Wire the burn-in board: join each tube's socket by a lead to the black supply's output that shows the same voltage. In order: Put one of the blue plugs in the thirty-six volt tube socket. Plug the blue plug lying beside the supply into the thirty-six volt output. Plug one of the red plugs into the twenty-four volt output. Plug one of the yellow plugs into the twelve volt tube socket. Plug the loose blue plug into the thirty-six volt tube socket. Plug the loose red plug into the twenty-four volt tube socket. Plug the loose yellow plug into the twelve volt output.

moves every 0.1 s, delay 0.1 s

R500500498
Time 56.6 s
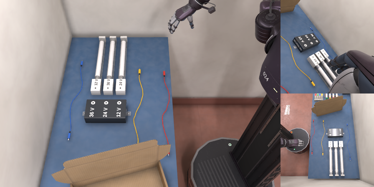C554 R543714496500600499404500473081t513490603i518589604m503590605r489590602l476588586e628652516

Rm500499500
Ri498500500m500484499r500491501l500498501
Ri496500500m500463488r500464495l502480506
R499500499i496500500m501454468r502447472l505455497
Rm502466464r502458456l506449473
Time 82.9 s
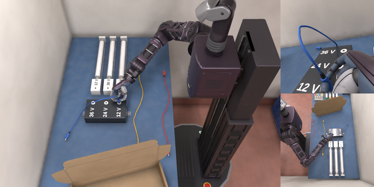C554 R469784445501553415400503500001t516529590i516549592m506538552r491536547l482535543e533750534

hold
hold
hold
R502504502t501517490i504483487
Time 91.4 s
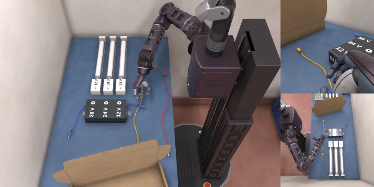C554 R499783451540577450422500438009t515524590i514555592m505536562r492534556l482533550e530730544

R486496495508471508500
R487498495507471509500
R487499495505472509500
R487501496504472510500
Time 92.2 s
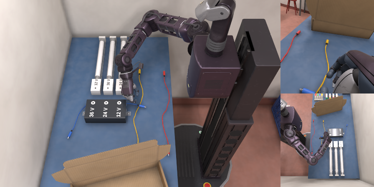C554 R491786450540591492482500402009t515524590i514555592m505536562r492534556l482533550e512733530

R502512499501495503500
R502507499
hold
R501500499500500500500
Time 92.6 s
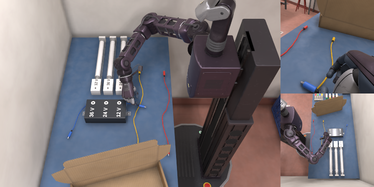C554 R491789450539592495486500401009t515524590i514555592m505536562r492534556l482533550e511734529

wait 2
R503504499
R506510498
R510517497500499500500
R511520497
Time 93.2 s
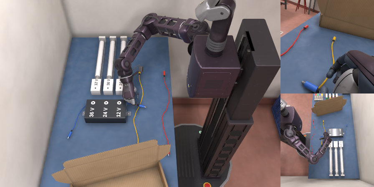C554 R492792450539592495486500401009t515524590i514555592m505536562r492534556l482533550e512736529

R511520497500499501500e502507498
R509518497
R505513498
R503509499
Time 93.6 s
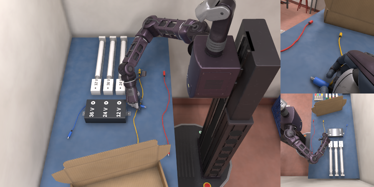C554 R496799449538592495488500401009t515524590i514555592m505536562r492534556l482533550e513739528

hold
R501502499
hold
hold
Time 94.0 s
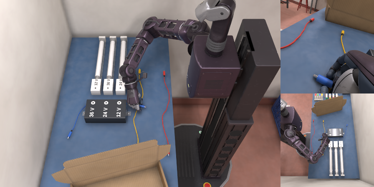C554 R496801449538592495488500401009t515524590i514555592m505536562r492534556l482533550e513740527

hold
R500500500t500504500i501495500
Rt500505500
Ri501495500
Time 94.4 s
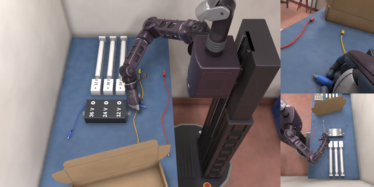C554 R496801449538592495488500401006t515526590i515552592m505536562r492534556l482533550e513739527

Ri500495500
Rt500499499i500497498
Rt501506496i502492495m500500498r500500498l500500498
Rt502513493i503487491m500500497
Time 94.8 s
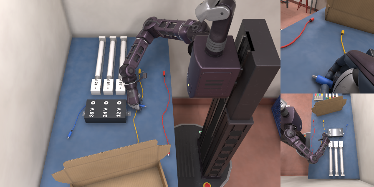C554 R496801449538592495488500401003t515527590i515548591m505536562r492534555l482533550e513739528

R500499500t502515492i503487492r500500497l501500498
R501496500t502516492i502486492m500500497l501501498
R501492500r500500498
R500487499m500500497r500500498l500500498
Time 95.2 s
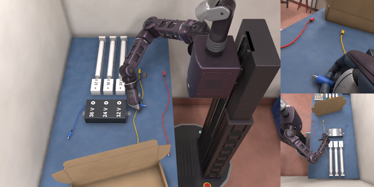C554 R496800449538592495488500401000t515529589i516547591m505537558r492534552l482534547e513739528

R500483499r500500498l500500498
R500481498
R501482499m500500498r500500498l500500498
R501488499
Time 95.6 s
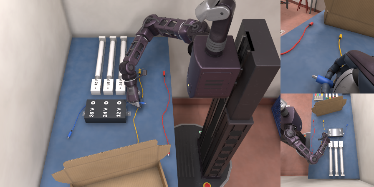C554 R496794449538592495488500401000t515529590i516547591m505537556r492534550l482534545e513736529

hold
R500499499m500501498r500501499l500501499
hold
hold
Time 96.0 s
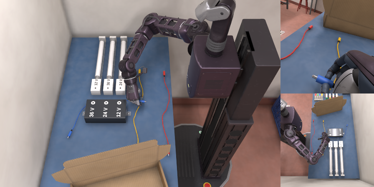C554 R496792449538592495488500401001t515529590i516547591m505537553r492534548l482534544e513735530

R498495500501499503500r499501499l500501499
R495489502501499508500
R489482506502499516500
R484478509502499522500
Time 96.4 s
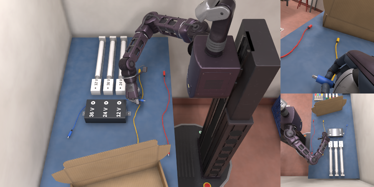C554 R494789451528596497489500401001t515529590i516547591m505538553r491535547l482535543e513733532

R480475511502498527500
R478474512502498529500
R475476513502498530500
R474479514502498530500e514487514
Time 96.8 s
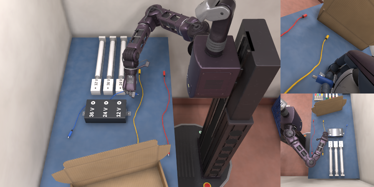C554 R484779456491600500491499400001t515529590i516547591m505538553r491535547l482535543e517726537

R473482515502498530500e516490514
R472484516501498530500e518494513
R472487516501498530500e518498511
R471490516501499530500e518501510
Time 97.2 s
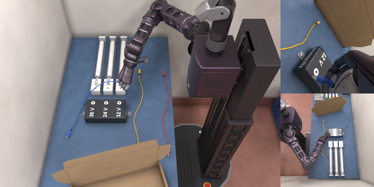C554 R472772462452588501494498400001t515529590i516547591m505538553r491535547l482535543e524723542

R470496516501499530500
R469502516501499530500
R471509515501498530500
R473514513500498528500
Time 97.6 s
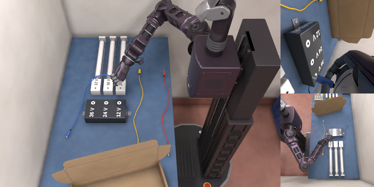C554 R459772469422563501497497400001t515529590i516547591m505538553r491535547l482535543e530728544

R479521509500499523500
R486525506500500517500
R493523503500500510500
R496517501
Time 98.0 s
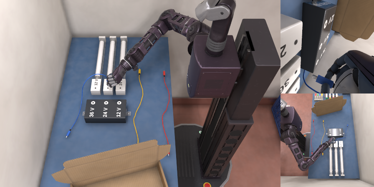C554 R452779472409542499499497400001t515529590i516547591m505538553r491535547l482535543e536742541

R498509499
hold
hold
hold
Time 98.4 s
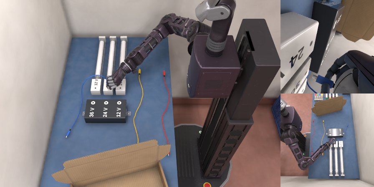C554 R451782472409541499499497400001t515529590i516547591m505538553r491535547l482535543e536744539

R500503499501500498500
R499506499501500497500
R499507500
R500507499
R501508499
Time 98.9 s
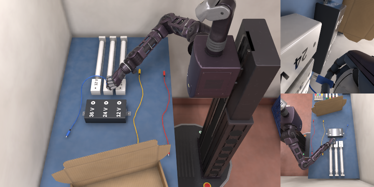C554 R451784472410543500499498400001t515529590i516547591m505538553r491535547l482535543e535744539

R501508499
hold
R500504500501500499500
hold
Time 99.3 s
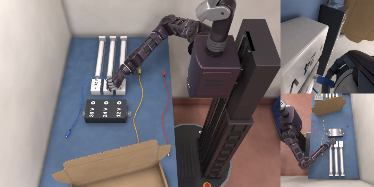C554 R451786472410543500499497400001t513529589i516547591m505538553r491535547l482535543e535745538

hold
Rt505515492r500501499
Rt505517490i503484489
R500503502t506522485i505479483r500501500
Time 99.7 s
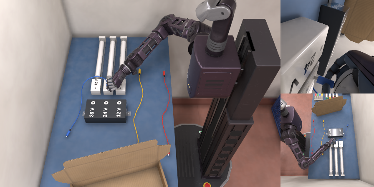C554 R451786472410544500499498400001t514529589i516547591m505538553r491536547l482535543e535745539

R500504503t506523484
R500506503t506524484i506478483
R500507502i506477482
R500508501
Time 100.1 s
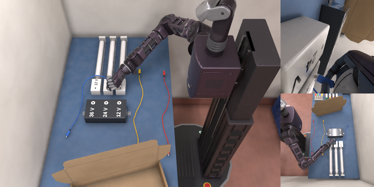C554 R451786472410543500499498400000t515530589i515548592m505538553r491536547l482535543e536745539

R500509500t504523485
hold
hold
hold
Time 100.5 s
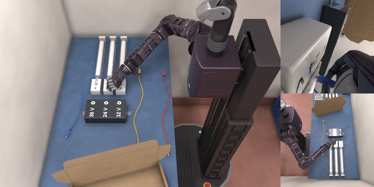C554 R451787472410543499500498400000t514530589i515548592m505538553r491536547l482535543e536745538

R500504500t504520488i505479485
R500500499500500500500t502509496i502490495
R500498499t500499500i500501500
R499497499t500497500i500502500
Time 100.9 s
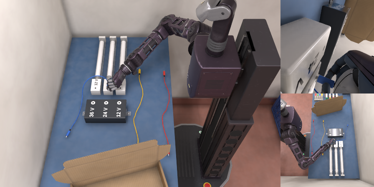C554 R451786472410543499500498400001t514530590i515548592m505538553r491536547l482535543e536745539

R499494499t500495500i500504499
R499489498
R500488497i500503500
R500489497t500500501i499502500m500499504r500500503l500500502
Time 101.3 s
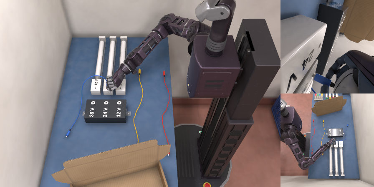C554 R451784472410543499500498400008t514525589i515552592m505538553r491536547l482535543e535743540

Rm500500505r500498505l500498504
R500497499m500500506r500499503l501498505
Rm500500505r500499504
Rt500504500i500495500m500499505r500499504l501499504
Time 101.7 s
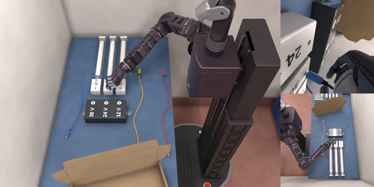C554 R451782472410543499499498400008t514525590i515554592m505537559r491535551l482533547e534742540

hold
Ri500495500
Ri501495500
Rt501502500i501495500
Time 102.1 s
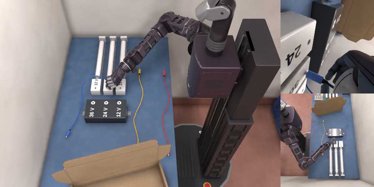C554 R451782472410543499500498400001t514529591i515549592m505536563r491534555l482533550e534742540

Rt501503500i501495500
Rt500501500i500498500
Rt500503498i500495497m500501499l500500499
Rt501508496i502491495m500500497r500500498l500500498
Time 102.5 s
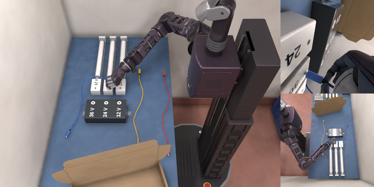C554 R451781472410543499500498400000t514530591i516545592m505536562r491534555l482533550e534742540

Rt501511494i502489493
R500502499m500500497r500500498l501500498
R500507499t501510495m500500497r500500498l501500498
R500509499r500500498
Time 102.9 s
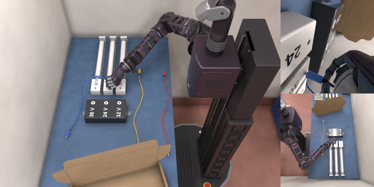C554 R451782471410543499500497400000t514531589i517544592m505536558r492534553l483533548e534742540

R501512500m500500497r500500498l500500498
R500513501r500500498l500500498
R500514502
R499515502m500500498r500500498l500501498
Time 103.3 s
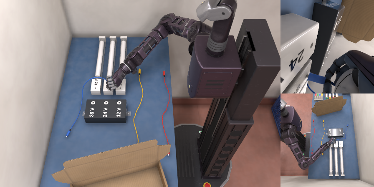C554 R451783471409542499500497400000t512532588i517544591m505536556r492534550l482533545e535744539

hold
hold
Rm500501499r500501499l500501499
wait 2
R499514504
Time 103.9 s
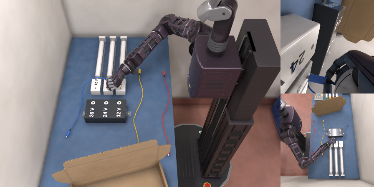C554 R451783470409542498500497400000t512532589i517544590m505537553r492535548l482534543e535744539

R499516504m500500499r500501499l500501499
hold
hold
hold
R499517504
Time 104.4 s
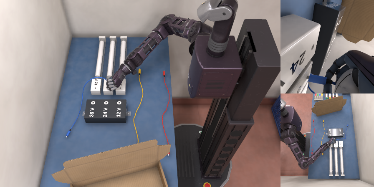C554 R451783470409542498500497400000t512532589i517544589m505537552r492535547l482535543e535744539

R499518504
hold
hold
Rt505508496i501492495r500501500
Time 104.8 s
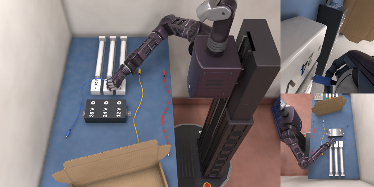C554 R451785471410543499500497400000t511533589i517542590m505538549r492535547l482535543e535745538

Rt505509496i501491495
hold
Rt505509496
R500501499
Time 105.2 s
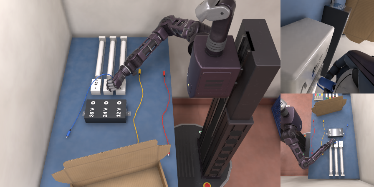C554 R451788472410543499500498400000t511534589i517540590m505537552r492536547l482535542e535746538

Rt505510495i502491494
hold
hold
hold
R497499499
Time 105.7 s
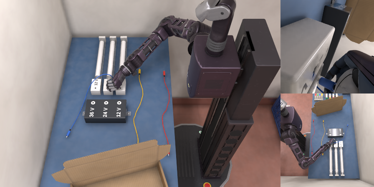C554 R451788471410543499500498400000t511534589i516540591m505537552r492536547l482535543e536746538

R495498499
R493497498t505509496i502493495
R494497497i502492494
R495497497t505510495i502491493
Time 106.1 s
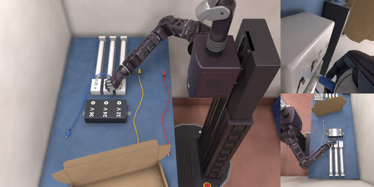C554 R449787471410543499500498400000t511534590i516540591m505537552r492536547l482535543e533745537

R497497498
hold
Rt505508497i501495496m500500501
Rt505507497
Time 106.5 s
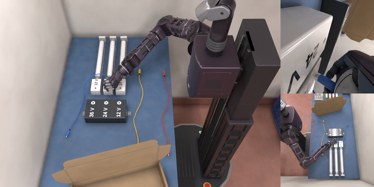C554 R448786471410543499500498400000t511535590i517540591m505537552r492536547l482535542e533745537

Rt504502499i500500499m500501499r499500499
Rt504500500i500501500m500500502r500499501l501499502
Ri500500499m500499503r500499503l501499503
Rt503501499m500499504
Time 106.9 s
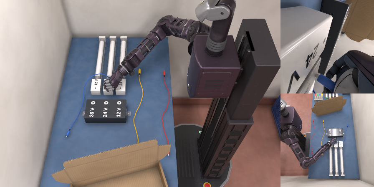C554 R448786471410543499500498400000t513534590i516542591m505537554r492535548l482534544e533745537

Rt502502499r500500502
hold
R500497499m500500501
R501494499l500499501
R501491500r500499501
